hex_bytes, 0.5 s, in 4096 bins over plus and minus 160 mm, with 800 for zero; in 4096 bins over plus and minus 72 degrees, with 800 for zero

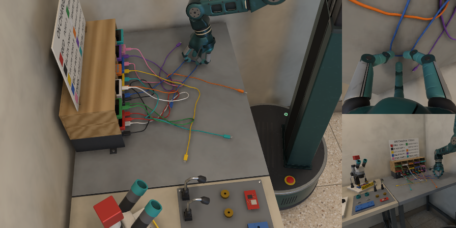R 27 1035 1098, -27 94 21, -72 -35 60, 24, tips 0 -21 152, 17 10 152, -17 10 152. Base. Camera 1058, -5 78 62, 100 6 0

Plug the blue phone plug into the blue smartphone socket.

7347F5803800800800CFB800800800800800800800800800800800800
